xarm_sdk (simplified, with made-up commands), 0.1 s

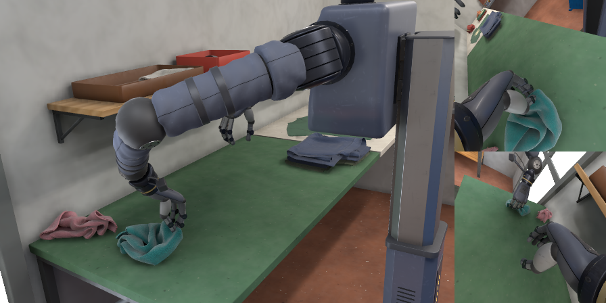R 427 -95 253, 0 -1 -100, 52 85 -1, 41, tips 15 19 124, 21 75 125, 4 75 125, -13 75 122, -28 77 110. L 472 204 77, 2 9 -100, 27 96 9, 0, tips 19 -47 120, 22 -61 126, 5 -59 126, -13 -52 122, -28 -54 110. Base. Camera -252 993 647, 53 -79 -32, -84 -54 -5
right.set_servo_cartesian([427.1, -95.0, 253.2, -179.6, 0.0, 148.5])
right.set_gripper_position(363)
right.move_thumb(15.0, 19.0, 124.1)
right.move_index(21.2, 74.7, 125.1)
right.move_middle(4.1, 75.2, 124.9)
right.move_ring(-12.8, 75.4, 121.9)
right.move_little(-27.6, 77.2, 109.7)
left.set_servo_cartesian([471.7, 204.3, 77.1, 174.7, -0.1, 164.5])
left.set_gripper_position(0)
left.move_thumb(19.1, -46.6, 120.1)
left.move_index(22.0, -60.9, 126.0)
left.move_middle(5.5, -59.5, 125.7)
left.move_ring(-12.6, -52.2, 122.0)
left.move_little(-27.8, -54.4, 109.5)
base.move(0.0, 0.0, 0.0)

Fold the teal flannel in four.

right.set_servo_cartesian([427.3, -94.9, 252.5, -179.6, 0.0, 148.5])
right.set_gripper_position(364)
right.move_thumb(15.1, 18.8, 124.1)
right.move_index(20.9, 74.4, 124.8)
right.move_ring(-12.8, 75.5, 121.9)
right.move_little(-27.6, 77.3, 109.7)
left.set_servo_cartesian([474.0, 205.7, 107.4, 174.8, -0.3, 164.5])
left.move_thumb(20.6, -76.0, 101.7)
left.move_index(19.4, -33.7, 113.3)
left.move_middle(5.2, -45.5, 118.7)
left.move_ring(-12.6, -51.7, 121.9)
left.move_little(-27.8, -54.7, 109.6)
base.move(0.1, 0.0, 0.0)
